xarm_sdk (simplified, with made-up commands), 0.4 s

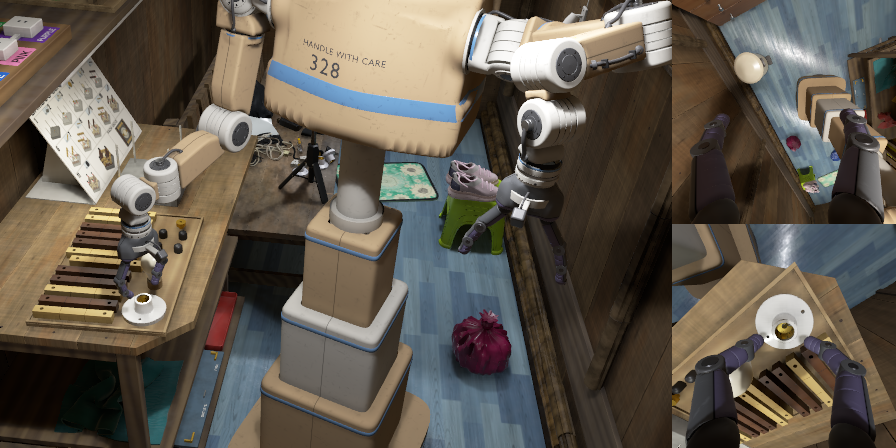R 358 -346 82, 0 0 -100, 95 -31 0, 47, tips 0 -32 146, 0 32 147. L 400 394 467, 0 0 -100, 0 -100 0, 126, tips 0 75 146, 0 -74 147. Base. Camera 1308 452 1113, -76 -29 -57, -40 91 7
right.set_servo_cartesian([358.4, -345.7, 82.4, 179.8, 0.2, 71.8])
right.set_gripper_position(317)
right.move_thumb(0.0, -32.1, 146.0)
right.move_index(0.0, 31.6, 146.7)
left.set_servo_cartesian([399.9, 394.4, 466.8, 179.9, 0.1, 0.0])
left.set_gripper_position(850)
left.move_thumb(0.0, 74.6, 146.0)
left.move_index(0.0, -74.0, 146.6)
base.move(0.0, 0.0, 0.0)

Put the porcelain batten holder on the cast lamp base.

right.set_servo_cartesian([359.0, -346.1, 58.8, 179.9, 0.2, 71.8])
right.set_gripper_position(318)
right.move_thumb(0.0, -31.7, 146.1)
right.move_index(0.0, 31.8, 146.7)
left.set_servo_cartesian([400.1, 394.4, 466.8, 179.9, 0.1, 0.0])
